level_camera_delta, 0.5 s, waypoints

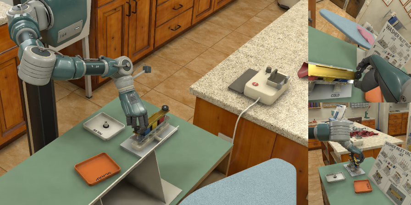R 0 1081 1312, 3 100 -2, 52 -3 -85, 29, tips 15 25 124, 23 69 126, 6 69 125, -10 40 66, -21 39 60. Base. Camera 2045, 3 59 80, 100 -5 0

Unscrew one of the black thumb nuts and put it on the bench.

R501504499499629502489t500505500i500493500m500495500r500500500l500500500
